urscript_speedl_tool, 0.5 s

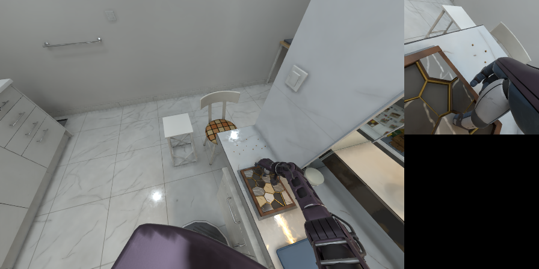R 326 724 313, 0 100 2, -48 -2 88, 34, tips 12 7 104, 12 70 105, 5 37 60, -8 35 53, -18 33 47. Base. Camera 767, 0 79 62, 100 0 0

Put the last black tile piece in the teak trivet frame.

speedl(in_tool([0.000, -0.017, -0.031, 0.00, 0.01, 0.03]), a=5)
rq_move(160)
set_thumb([0.000, 0.011, 0.000])
set_index([0.002, -0.008, 0.000])
set_middle([0.000, 0.000, 0.000])
set_ring([0.000, -0.003, 0.007])
set_little([-0.001, 0.002, 0.004])
set_base([0.000, 0.000, 0.000])
